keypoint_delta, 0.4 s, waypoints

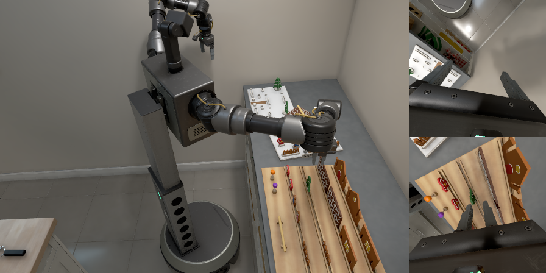R 400 1007 890, 0 100 0, 98 0 -20, 24. L -67 856 1688, 0 100 0, -49 0 87, 110. Base. Camera 1189, -7 67 74, 100 10 0

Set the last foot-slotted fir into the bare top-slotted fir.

R471560469499500493500500507 L500500500 B500500500
